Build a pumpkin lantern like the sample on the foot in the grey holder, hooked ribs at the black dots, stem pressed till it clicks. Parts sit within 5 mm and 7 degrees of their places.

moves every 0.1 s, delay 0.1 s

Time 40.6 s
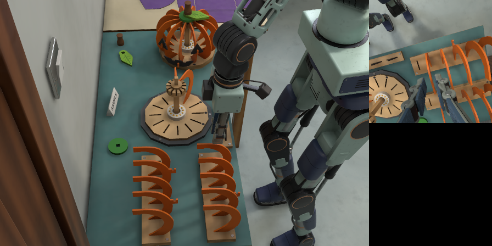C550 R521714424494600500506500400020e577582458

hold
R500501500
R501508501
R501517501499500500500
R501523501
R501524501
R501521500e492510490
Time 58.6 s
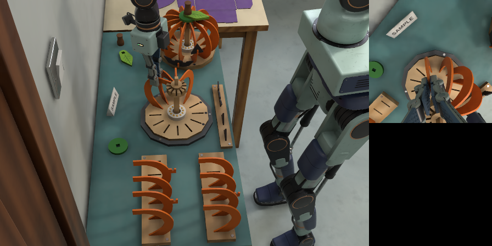C550 R480727484506600495546502589013e539598494

hold
R500496500
R499484500
R501471498500503500500
R508465488501513500500
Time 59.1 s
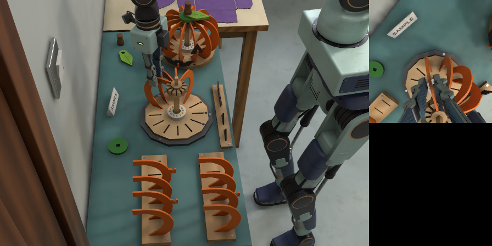C550 R480725484505600495546502589016e541596494

R515466476502525500504
R519470467503533500500
R521474464503537500500
R522480463502539500500
R523486463501540500500
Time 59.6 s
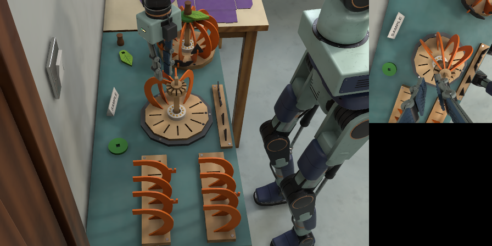C550 R489706469502600496585500553020e558583483

R523492463501540500500
R522495463501540500500
R522498463501539500500
R522500462501540500500e519498476
R522501463500540500500e519500476
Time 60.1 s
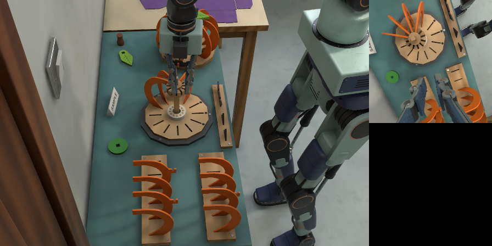C550 R501703449499600498598501481020e569580471

R522502462500540501500e518500479
R522504463500539501500e517501479
R523506463499540501500
R522508464499539502500
R522510464499539502500
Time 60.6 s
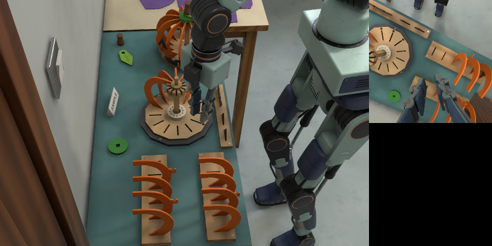C550 R512705431496600499565502424020e576581462

R520512465498537502500
R518515469498533501500
R512517480499522501500
R506516490499512501500
R502510497
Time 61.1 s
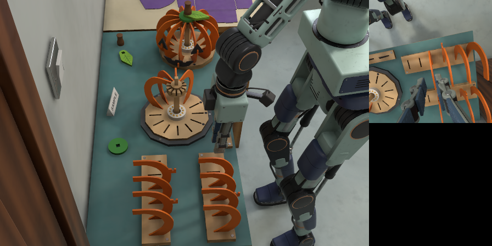C550 R522713413493600501508501400020e584586447

R500504500
hold
R500501500
hold
hold
R501508501
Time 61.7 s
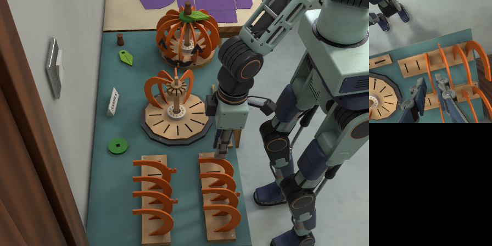C550 R522715413493600500506500400020e583587447

R502517501499500499500
R502524501
R501524501
R500520500
R500516500
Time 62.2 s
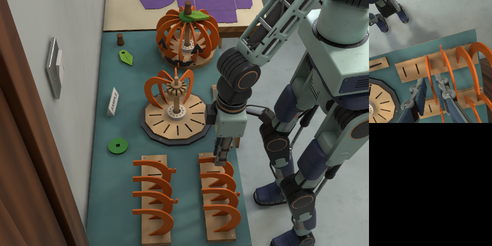C550 R523724414494600499506499400020e580590444

R500509500
hold
hold
R500499500500500500480
hold
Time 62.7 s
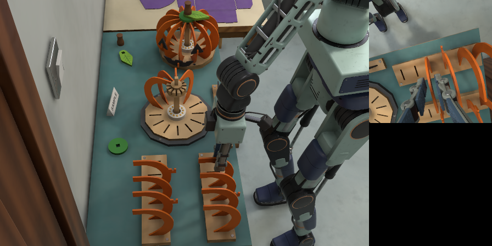C550 R523728413493600499506499400020e578593442

R500500500
hold
hold
hold
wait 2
R500495500
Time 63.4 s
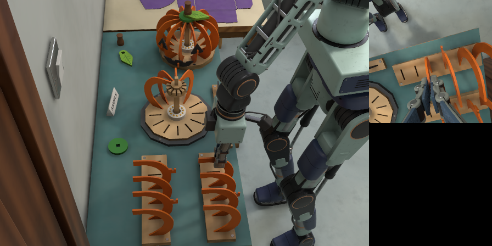C550 R523728413493600499506499400003e578592442

R500489500
R500484500
R499482500500499500500e508492506
R496484505500493499500e503493508
R492488510501484499500e495493512
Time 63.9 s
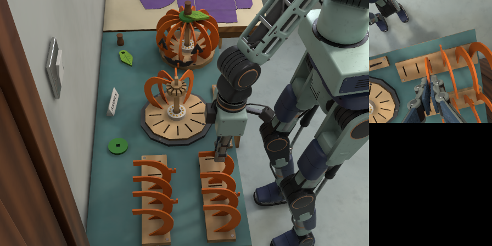C550 R522721414493600499508499400003e580589445

R487493518502475499500e487494516
R484496522502468499500e482495517
R482498524502465499500
R482499525502464499500
R482500525502463498500
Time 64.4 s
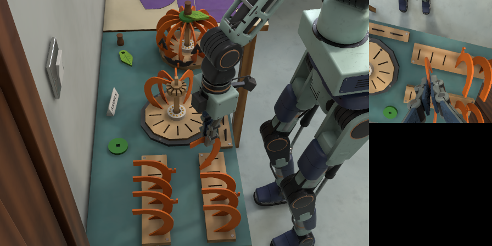C550 R514718425495600499558502418003e574586453

R481500525501463498500
R481500525501463499500
R482500526501462499500
R482500526501462499500
R482500525500463499500
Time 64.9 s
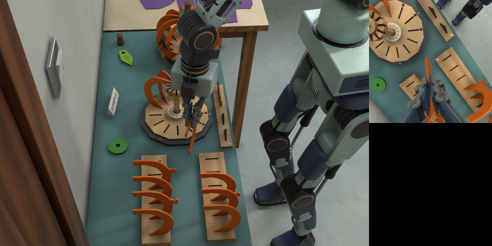C550 R505718439498600500597501475003e563586464

R481500525500464499500
R482500526500463499500e485504518
R482500525500462499500
R482500524500463499500
R481500525500463499500
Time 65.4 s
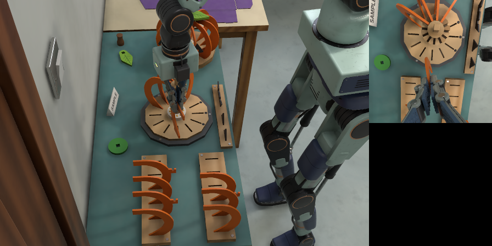C550 R494718454501600500587499550003e552588478

R481500526500463499500
R481500526499463499500
R482501525499463499500
R482500525499463499500
R482500524499464499500
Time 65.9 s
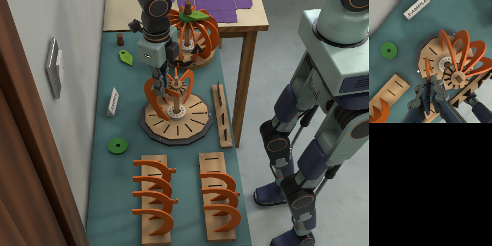C550 R483718468503600500534499594003e545592491

R484500522499468499500
R487503518499474499500
R492507510499484499500
R497511504500493500500
R500509501
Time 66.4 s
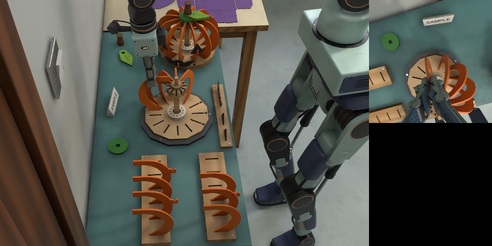C550 R478721476505600500495500600003e540597498

R500504500e498503505
hold
hold
hold
R500501500499500499500
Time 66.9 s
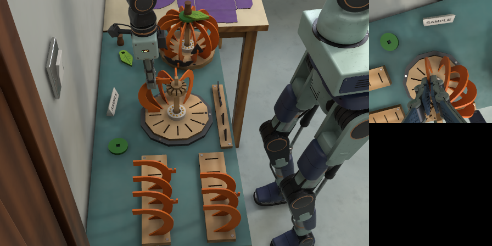C550 R478722476505600501495500600003e539598500

R499503501498500498500
R499505501497500498500
R499505501498501498500
R500504500
R501504500500500500500
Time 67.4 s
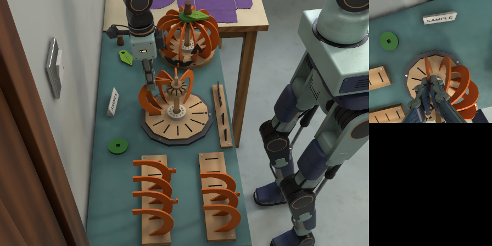C550 R477724476508600497496503600003e537601502

R501504499
R501505500500500501500
R501505500
R501506500
R500506500
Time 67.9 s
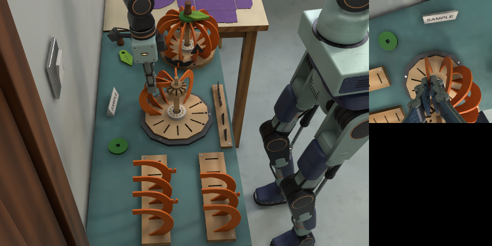C550 R478726476507600498496503600003e537601502

R500505500
hold
hold
R500500500
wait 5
R500500500500500500510
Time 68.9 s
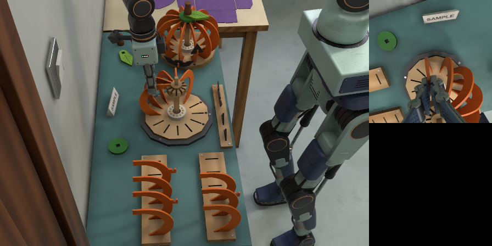C550 R478727476507600498496503600003e536602502

hold
hold
hold
R500492500
R500478500
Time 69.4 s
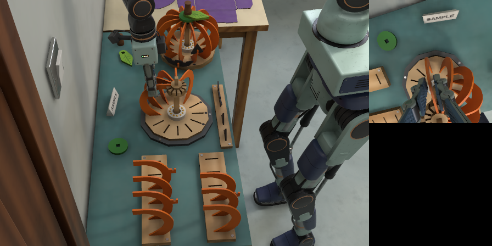C550 R478727476507600498496503600016e536602502

R500470495500507500500
R500471487501519501500
R501476479502529501504
R502481473502535500500
R502485472502538500500
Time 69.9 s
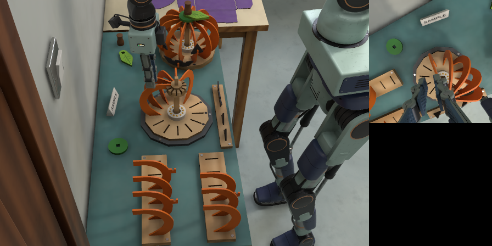C550 R478713469504600497527501596018e543594495

R502489473502538501500
R502491473502538501500
R502494473502538500500
R502496472502539501500
R502498472501539501500
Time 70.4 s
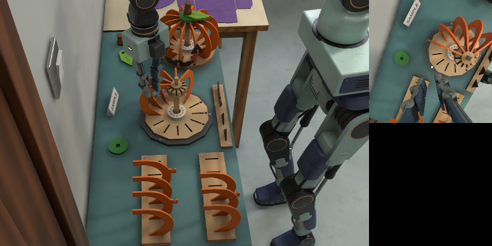C550 R479708455502600498584499555020e547592482

R502499473500538501500
R502500473500539501500
R502500472501539501500
R502500473501538501500
R502501473500538502500
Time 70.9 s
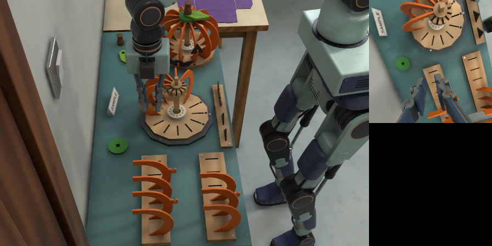C550 R480708441499600499600501492020e549593473

R502501473499538502500e509504475
R502501472499538502500
R502501473499538501500
R502501473499538501500
R502502473498538502500
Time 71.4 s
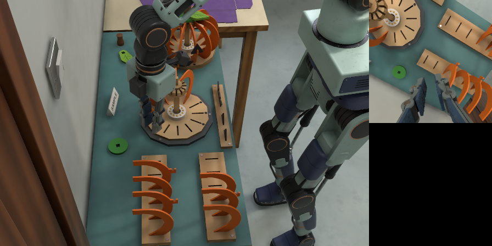C550 R481708424496600499564502423020e554597457

R502504474498537502500
R502506475498535502500
R502510481499527501500
R501513488499516501500
R500512495499508501500
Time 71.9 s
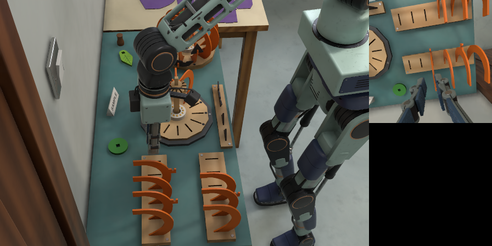C550 R482712412493600500510501400020e556602447

R500507499
R500503500
hold
hold
hold
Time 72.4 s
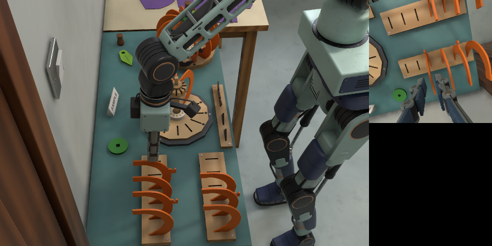C550 R482714411493600499506500400020e556603446

R500508501500500499500
R501517501499500499500
R501524500
R500524500
R500521500
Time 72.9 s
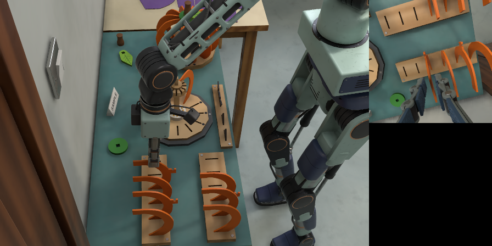C550 R482723411494600499506499400020e553607445

R500515500
R500508500
hold
hold
R500499500499500500480
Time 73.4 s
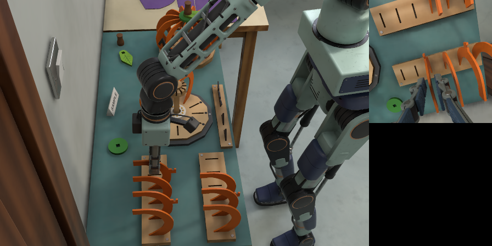C550 R482728411494600498506499400020e552609444

hold
R500500500500500500500
hold
hold
hold
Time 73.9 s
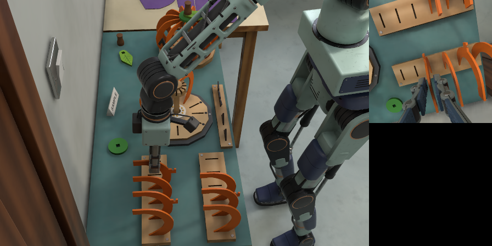C550 R482728411493600498506498400005e552609445

hold
hold
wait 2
R500494500
R500488500
R500483500
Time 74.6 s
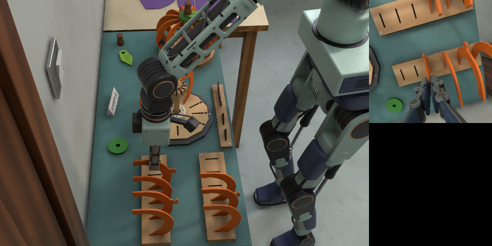C550 R482727411493600498506498400003e552608445

R501482501
R503482508500498500500
R506483517500496500500
R510480530500494500500
R514479541501492499500e515471523
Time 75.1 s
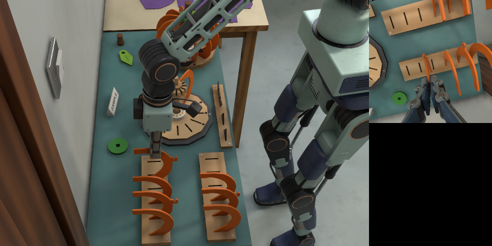C550 R484717415493600497509498400003e556601449

R517479547501491499500
R519479551501490499500
R518481552501490500500
R519483554501490500500
R519488554501490500500
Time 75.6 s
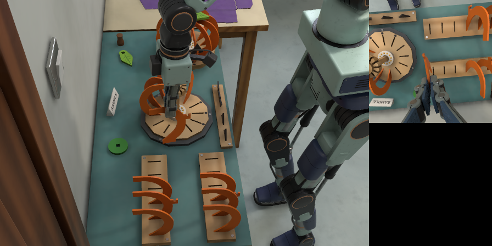C550 R493706440493600497525498403003e565585465

R519494555501489499500
R519505553501489499500
R518514551501490500500
R518521550501490500500
R517525546501491500500
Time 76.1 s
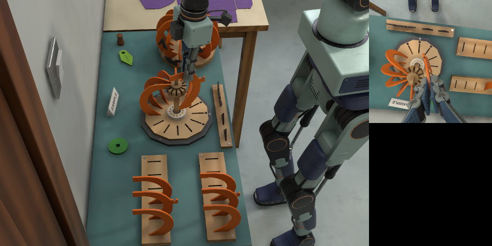C550 R503706469493600496544499410003e572576481

R513527537501493500500
R509525525501495500500
R505522513
R502517505
R501510501
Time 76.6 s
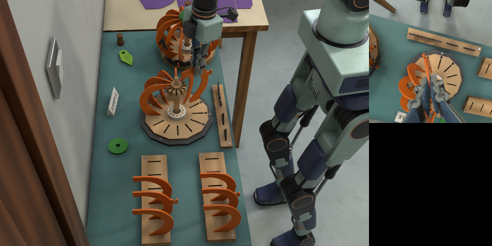C550 R510720486493600496554500416003e564579487

hold
R500501500
hold
hold
hold
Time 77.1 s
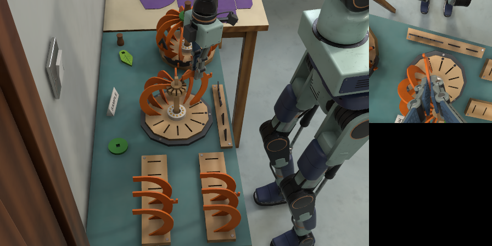C550 R510722486493600496554500416003e563580487

hold
R500501498
R501502497501500501500
R501503498
R500503499501500500500
R499504500
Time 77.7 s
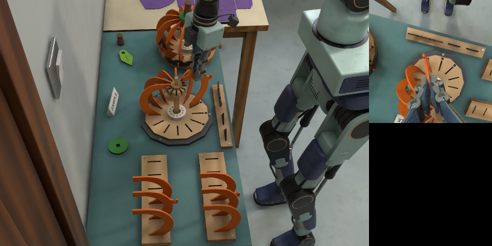C550 R510723485492600497554502416003e563580486

R499505499
R499505499
R499505500
R500506500500500499500
R500506500
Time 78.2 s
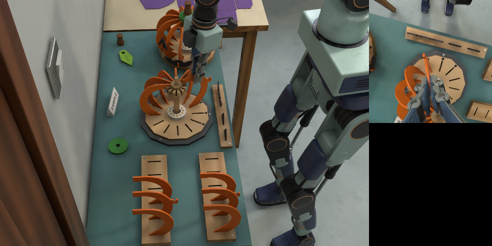C550 R509726485493600497554502416003e561581486

hold
hold
hold
R500500500500500500510
hold
hold
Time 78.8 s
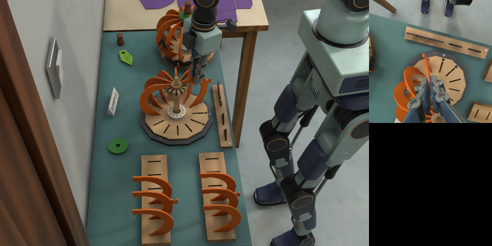C550 R509727485493600498554502416009e559582485

hold
R500492500
R500479500
R502472491500501500500
R504475477500504500500
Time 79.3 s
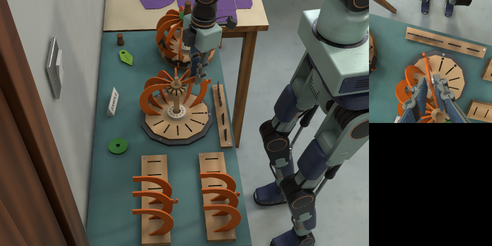C550 R509721485493600497554502416016e565579485

R506481462501507500504
R508488451501509500500
R509493444500510499500e513501473
R509496443499510499500
R509498442499510500500
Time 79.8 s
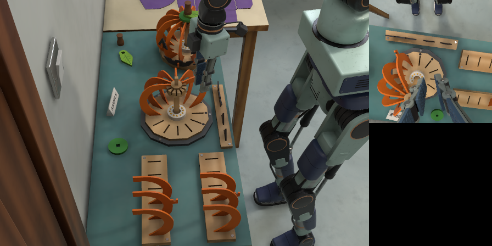C550 R513713461493600499541502409020e574577473

R509499443499510500500
R510500442499510500500
R510500442499510500500
R510500442499510500500
R509500443499510500500
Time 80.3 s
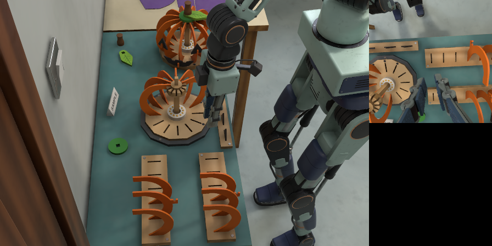C550 R518713430493600499523501403020e578582458

R508501446499509501500
R507502453499508501500
R507503462499507500500
R504503474499505500500
R502503486
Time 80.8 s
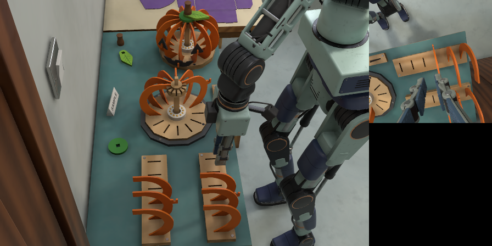C550 R522714405493600501508501400020e580589446

R501502494499501500500
R501502499
R500501500
hold
hold
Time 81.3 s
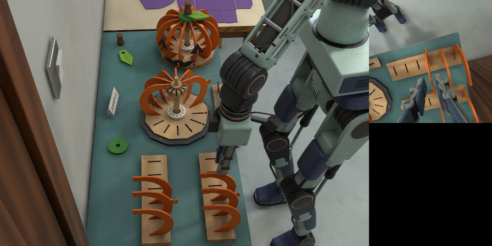C550 R523715402493600500506500400020e580589445

R501509501e500503495
R501518501499500500500e497507492
R501523501
R501523501
R501521500
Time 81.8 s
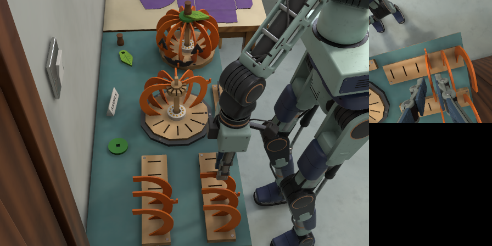C550 R523722402493600499506500400020e579592442

R500516500
R499509500
hold
hold
R500499500500500499480
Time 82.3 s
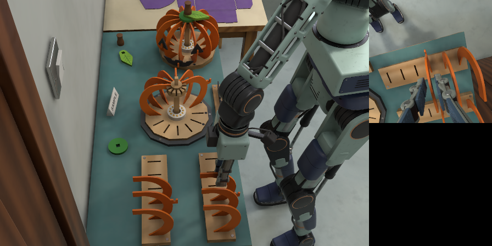C550 R523728402493600499506499400020e577595440

hold
R500500500
hold
hold
hold
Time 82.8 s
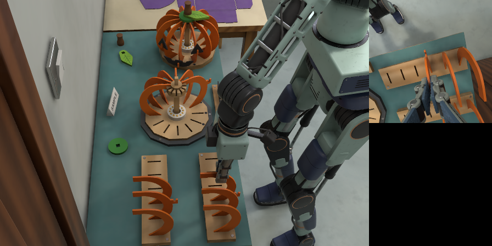C550 R523728402494600499506499400003e576595440

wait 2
R500495500
R500489500
R500484500
R500482501
R499484510
R497488522
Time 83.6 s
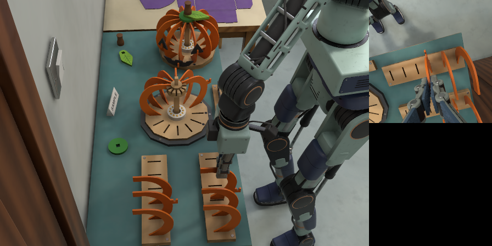C550 R523721403494600499506499400003e579591444

R494493536
R492496547
R492498555500501500500
R492499558
R492499559501500501500
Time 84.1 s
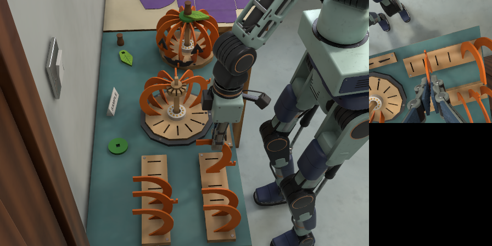C550 R520718426493600498505498400003e576583457

R492500558
R492500558
R492500557
R492500558
R492501555
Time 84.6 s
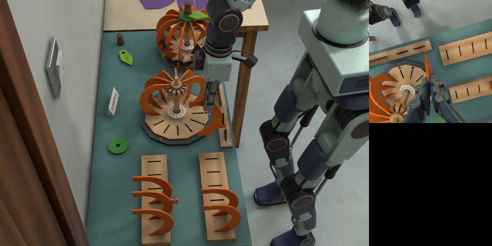C550 R516718455492600499506499400003e573579470

R493501548501501501500e494498516
R495503538e494500510
R497508522
R499512508
R500509501
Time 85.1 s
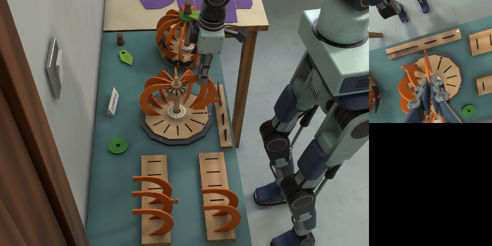C550 R513720477492600499505499400003e569578478

R500504499
hold
hold
hold
R499501500
R499503498501499500500
